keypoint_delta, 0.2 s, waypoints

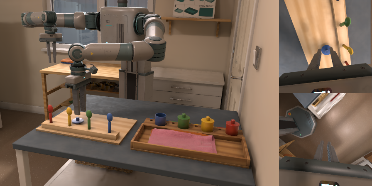R -529 317 1600, 0 100 -1, -89 0 -46, 16. L -251 435 1086, 1 100 0, -36 0 -93, 36. Base. Camera 505, 1 30 95, 100 -3 0

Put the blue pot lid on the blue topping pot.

R501500500494500498502500502 L485530504498500500498500500 B500500499
